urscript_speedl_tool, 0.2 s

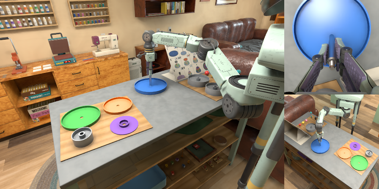R 34 404 1043, 0 100 0, -14 0 99, 13. Base. Camera 521, -3 48 87, 100 6 0

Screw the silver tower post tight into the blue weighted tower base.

speedl(in_tool([0.000, 0.000, 0.000, 0.00, 0.00, 1.02]), a=5)
rq_move(255)
set_base([0.000, 0.000, 0.00])
